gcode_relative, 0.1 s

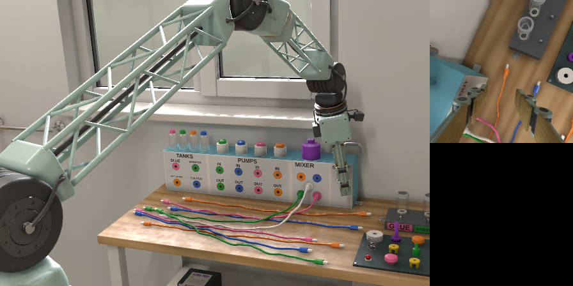R 1061 -324 118, 20 -11 -97, -94 -29 -16, 60. Camera -576 -621 761, 88 38 -29, 38 -92 -6

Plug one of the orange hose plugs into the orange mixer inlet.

G91 G1 X0.2 Y-4.2 Z-7.1 A0.1 B-0.1 C-1.0 S60.3
